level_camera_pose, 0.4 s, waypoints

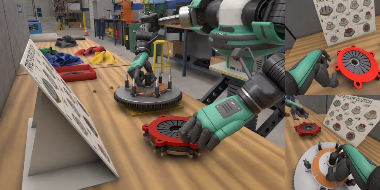R 19 272 894, 35 90 -27, -62 0 -78, 25, tips 18 20 107, 16 75 108, 6 45 63, -10 43 56, -22 41 51. L 127 279 496, -17 89 41, 93 0 37, 27, tips 16 -18 107, 16 -76 108, 6 -43 74, -10 -40 66, -21 -39 60. Base. Camera 342, 0 32 95, 100 1 0
R505568474535590473438500422025t500500500i500500500m500500500r500500500l500500500 L532570374483589541593500537027t500500500i500500500m500500500r500500500l500500500 B500500500

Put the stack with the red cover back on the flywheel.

R506552469534590473437500422026i500501500m500498509r500499505l500499504 L532570374484589542593499537027i500499500r500500499
